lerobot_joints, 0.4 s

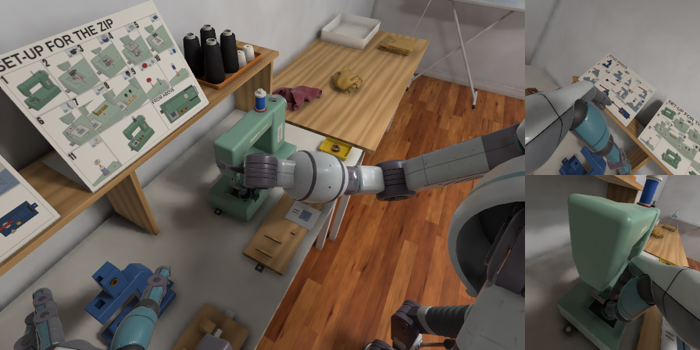R joints 54 -1 -56 91 -13 -113 111, 687 143 100, 26 15 -95, 51 -86 0, 3, tips 20 42 154, 24 73 156, 9 56 79. L joints 5 25 67 139 58 -71 67, 420 598 455, 87 -37 -32, -42 -90 -9, 119, tips 21 13 152, 30 -130 154, 6 -130 154. Torso joints 514. Base. Camera 160 566 850, 50 -48 -72, -68 -73 1
{"right_j1.pos": 54.4, "right_j2.pos": -1.5, "right_j3.pos": -55.9, "right_j4.pos": 91.4, "right_j5.pos": -12.8, "right_j6.pos": -112.6, "right_j7.pos": 110.6, "right_grip.pos": 2, "right_thumb_x.pos": 19.6, "right_thumb_y.pos": 41.6, "right_thumb_z.pos": 153.6, "right_index_x.pos": 23.8, "right_index_y.pos": 73.3, "right_index_z.pos": 155.6, "right_middle_x.pos": 8.6, "right_middle_y.pos": 56.0, "right_middle_z.pos": 79.3, "left_j1.pos": 5.0, "left_j2.pos": 24.8, "left_j3.pos": 67.4, "left_j4.pos": 138.8, "left_j5.pos": 58.1, "left_j6.pos": -71.2, "left_j7.pos": 67.4, "left_grip.pos": 100, "left_thumb_x.pos": 21.4, "left_thumb_y.pos": 13.5, "left_thumb_z.pos": 151.9, "left_index_x.pos": 29.9, "left_index_y.pos": -129.6, "left_index_z.pos": 153.6, "left_middle_x.pos": 5.8, "left_middle_y.pos": -130.1, "left_middle_z.pos": 154.5, "t1.pos": 513.9, "forward.pos": 0.0, "left.pos": 0.0, "turn_left.pos": 0.0}

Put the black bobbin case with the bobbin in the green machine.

{"right_j1.pos": 53.8, "right_j2.pos": -0.9, "right_j3.pos": -56.2, "right_j4.pos": 91.3, "right_j5.pos": -12.8, "right_j6.pos": -111.1, "right_j7.pos": 110.2, "right_grip.pos": 0, "right_thumb_x.pos": 21.5, "right_thumb_y.pos": 51.2, "right_thumb_z.pos": 150.9, "right_index_x.pos": 24.7, "right_index_y.pos": 64.1, "right_index_z.pos": 152.8, "right_middle_x.pos": 8.6, "right_middle_y.pos": 56.0, "right_middle_z.pos": 79.4, "left_j1.pos": 5.0, "left_j2.pos": 24.9, "left_j3.pos": 67.4, "left_j4.pos": 138.7, "left_j5.pos": 58.1, "left_j6.pos": -71.2, "left_j7.pos": 67.4, "left_grip.pos": 100, "left_thumb_x.pos": 21.3, "left_thumb_y.pos": 13.5, "left_thumb_z.pos": 151.9, "left_index_x.pos": 29.9, "left_index_y.pos": -129.5, "left_index_z.pos": 153.6, "left_middle_x.pos": 5.7, "left_middle_y.pos": -130.0, "left_middle_z.pos": 154.5, "t1.pos": 513.9, "forward.pos": 0.0, "left.pos": -0.1, "turn_left.pos": 0.0}
